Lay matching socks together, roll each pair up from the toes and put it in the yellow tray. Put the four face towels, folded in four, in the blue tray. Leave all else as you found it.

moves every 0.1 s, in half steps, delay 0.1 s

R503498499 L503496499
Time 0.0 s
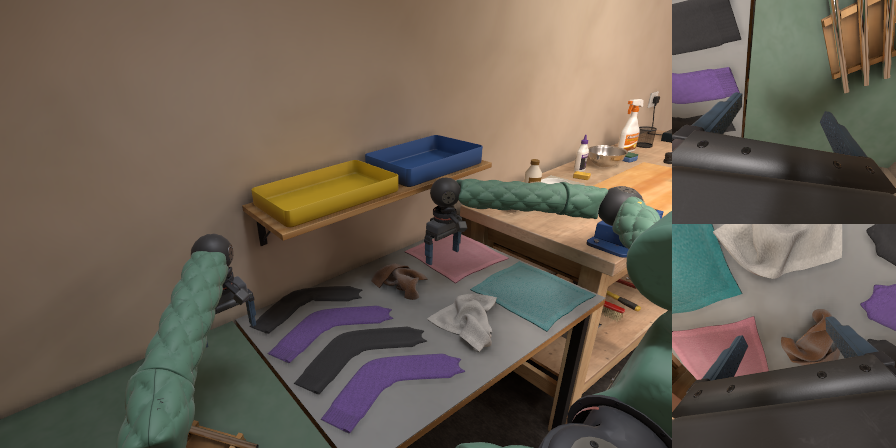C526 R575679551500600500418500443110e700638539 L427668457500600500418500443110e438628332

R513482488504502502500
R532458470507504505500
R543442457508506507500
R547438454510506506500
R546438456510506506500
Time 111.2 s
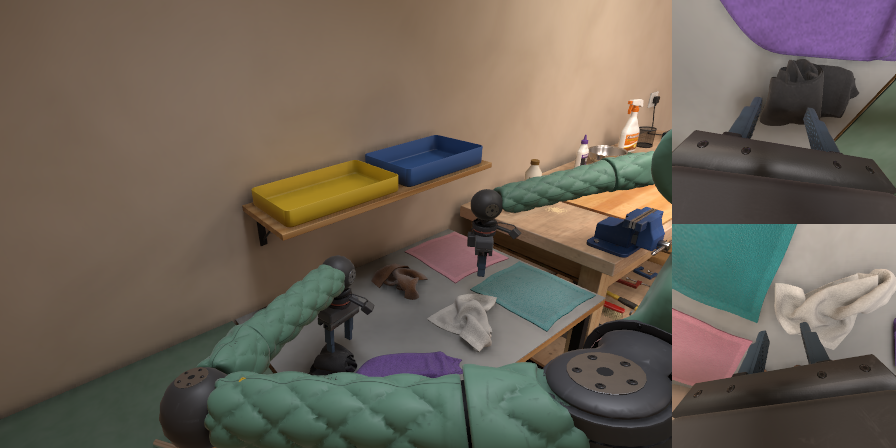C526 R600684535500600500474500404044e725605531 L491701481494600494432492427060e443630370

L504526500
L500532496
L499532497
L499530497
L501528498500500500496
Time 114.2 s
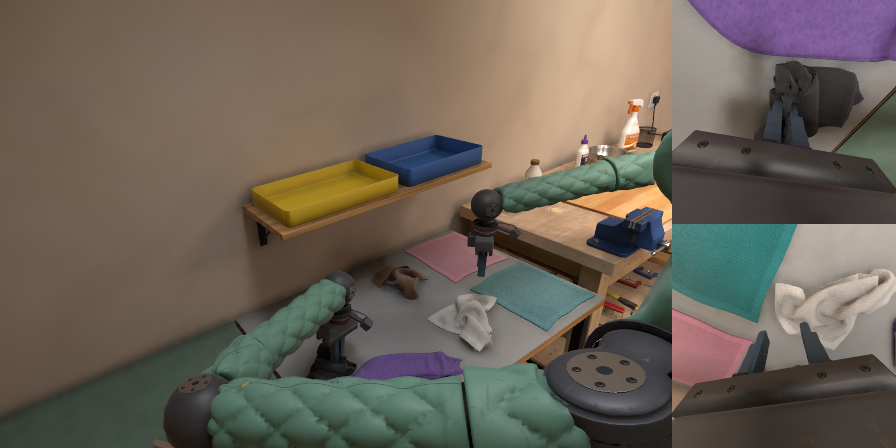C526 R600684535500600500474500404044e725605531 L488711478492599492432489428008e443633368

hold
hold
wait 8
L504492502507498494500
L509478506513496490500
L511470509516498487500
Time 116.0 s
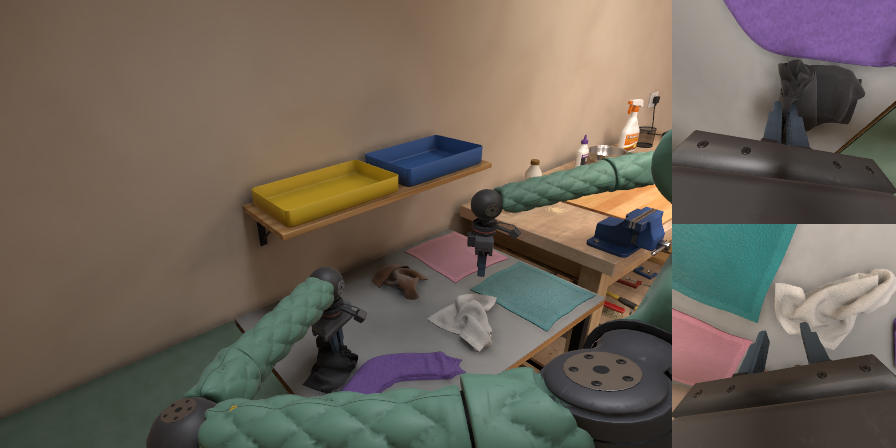C526 R600684535500600500474500404044e725605531 L490701479509599511435514426008e441634357

L490478483523494481500e495506438
L485486479523494481500
L485490479523496481500
L484492476523496481500
L482492475522496483500
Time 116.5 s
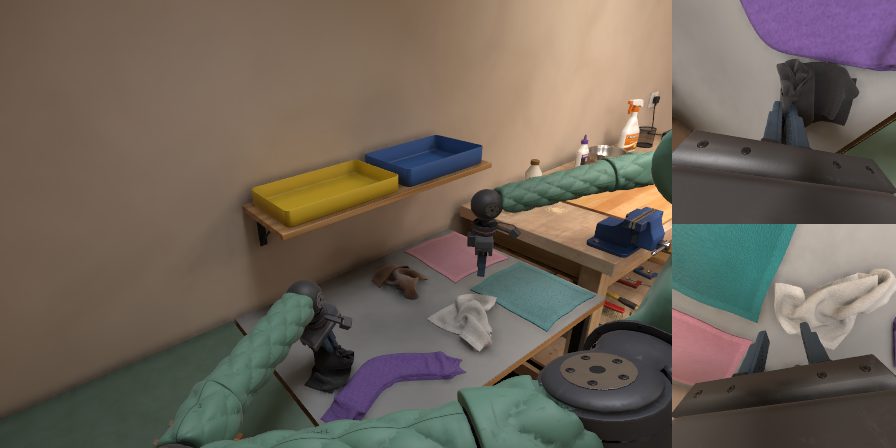C526 R600683535500600500474500404044e725605531 L486697475525592531442540428008e439634338

L483490478521496485500
L491492485513496488500
hold
hold
L503498499
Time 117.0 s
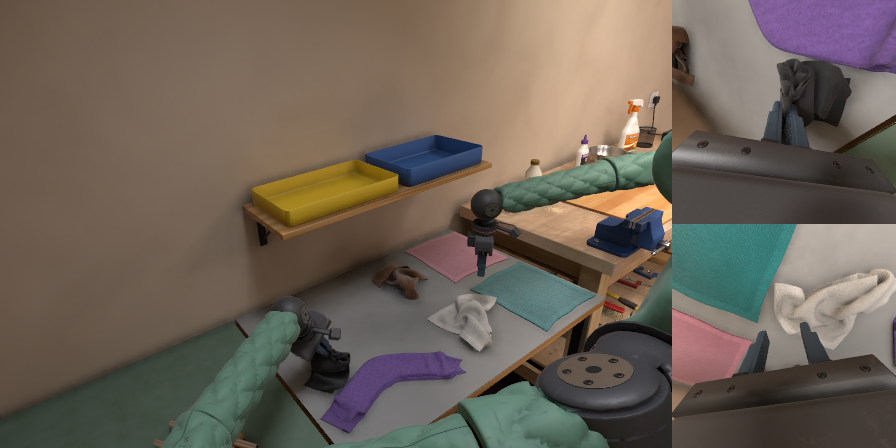C526 R600683535500600500474500404044e725605531 L483696471532585542449553432008e440635325

hold
L502496496502500501500
hold
hold
hold
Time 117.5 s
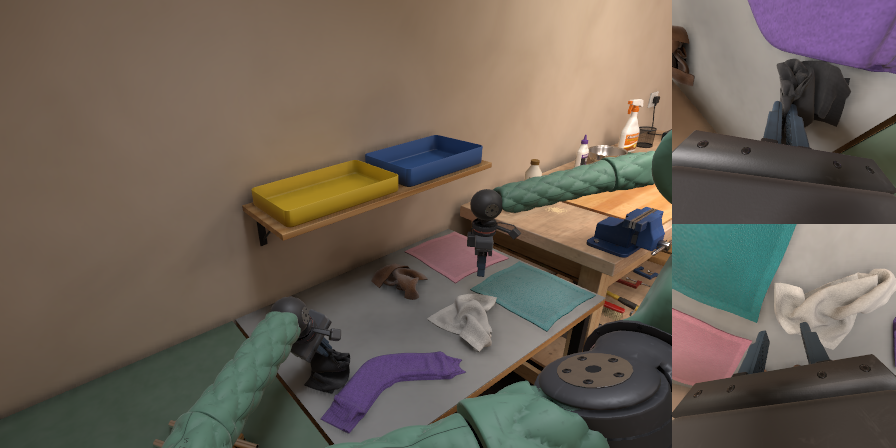C526 R600683535500600500474500404044e725605531 L483696471532585542449553432008e440635324

hold
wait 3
L489502485509502493500
L477506471517502485500
L470506462522500483500
L468506461521500485500
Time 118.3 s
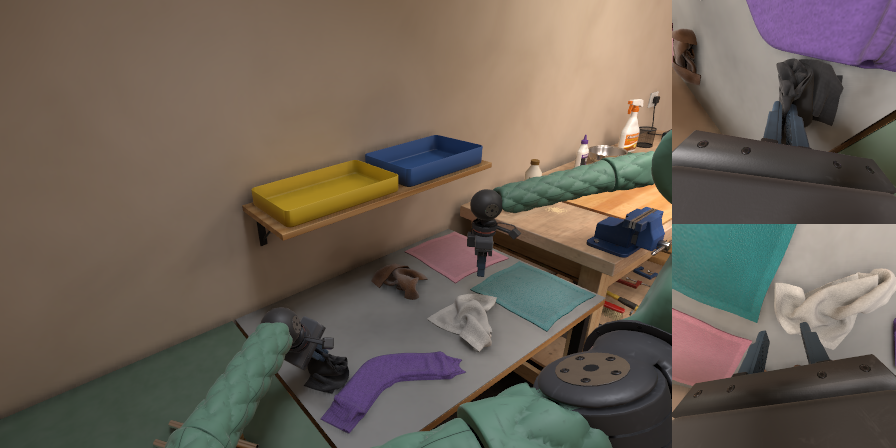C526 R600684535500600500474500404044e725605531 L480697467537579548452561437008e441636318

L470510462519498486500
L473514465518498488500
L477516467518500488500
L478516469515500489500
L483518474513500490500
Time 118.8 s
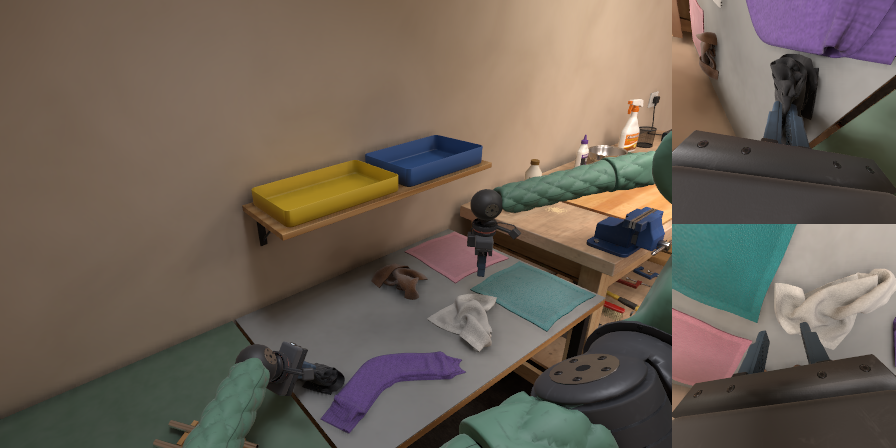C526 R600683535500600500474500404044e725605531 L472701458546565560460576448008e444637303

L487516478509500493500e505506489
L489516480509500495500
L488516482509500495500
L493510484
hold
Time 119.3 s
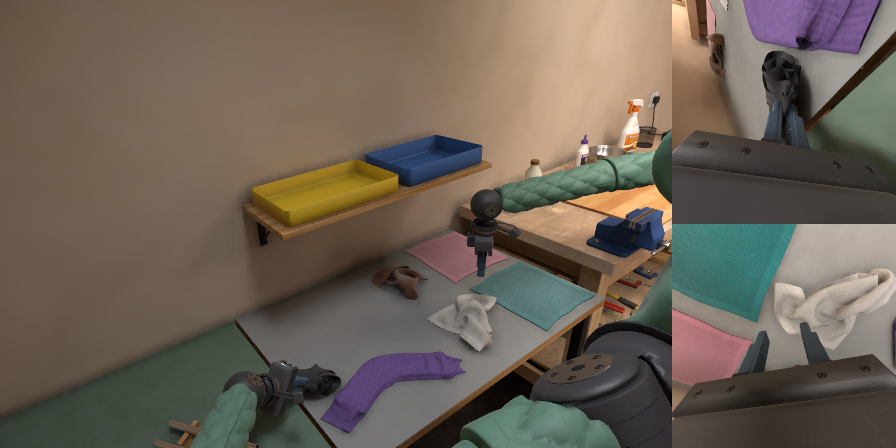C526 R600684535500600500474500404044e725605531 L469707454549557566465582455008e446638297

hold
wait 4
L503500499
L506502502
L507504505
L507504505
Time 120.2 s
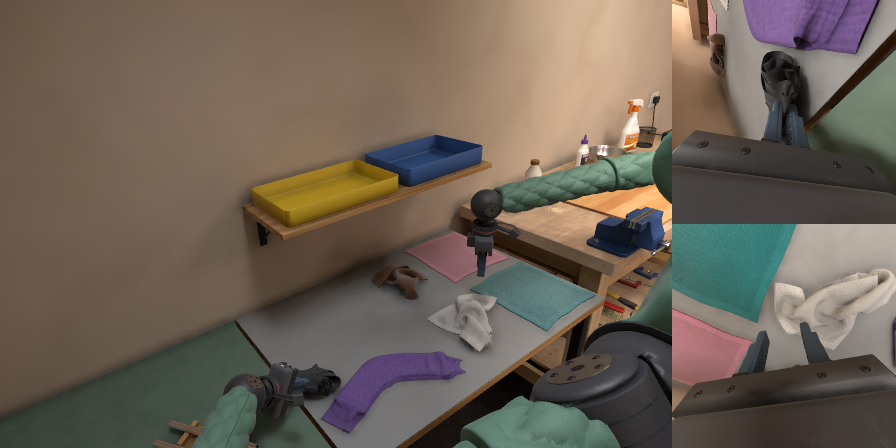C526 R600683535500600500474500404044e725605531 L469707454549557566465582455008e446639297

L507500503
L506496502498500499505
L506494502
L504494502
L504492502
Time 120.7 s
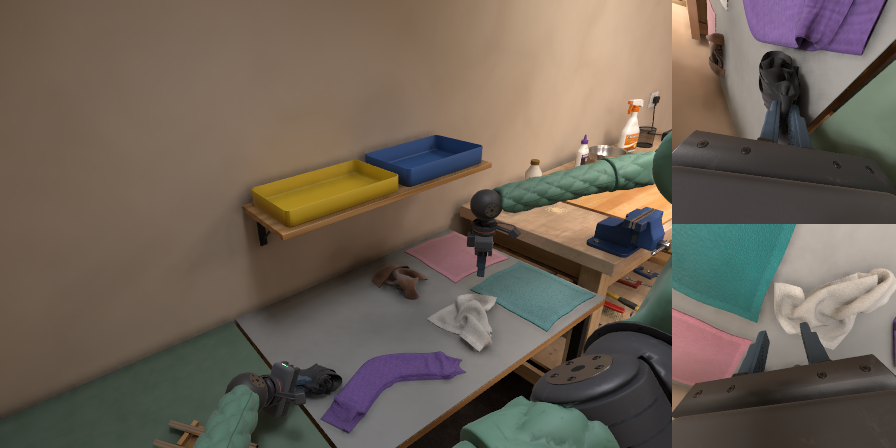C526 R600683535500600500474500404044e725605531 L470708455549557565466582454013e446639298

L504492502500500500507
hold
L504494500500500500504
L504492502
L504492502
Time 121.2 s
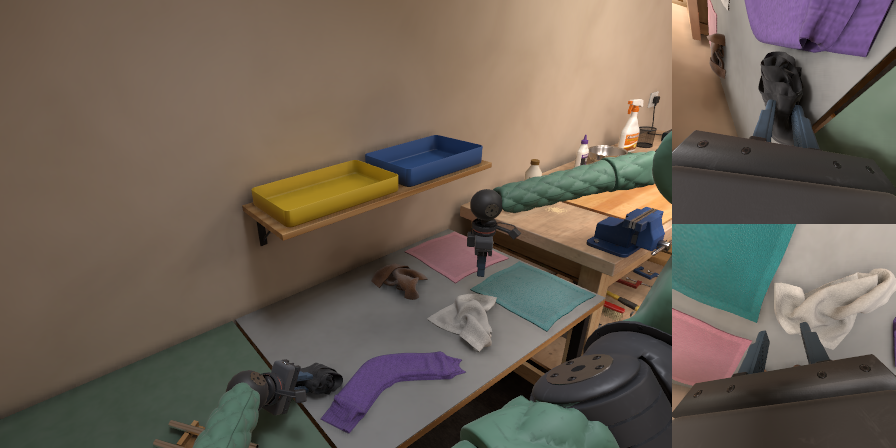C526 R600683535500600500474500404044e725605531 L471707456549557565466582454024e446639298

hold
hold
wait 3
L504496500
hold
hold
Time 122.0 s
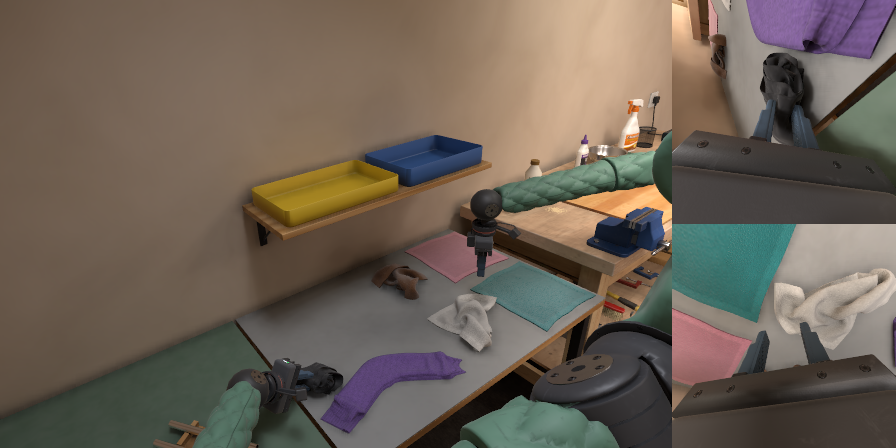C526 R600683535500600500474500404044e725605531 L471706456550557565466582454024e446639299

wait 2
L496496490499500502500
L487494480
L483492474499500502500
L483494474
L485494474497502501500
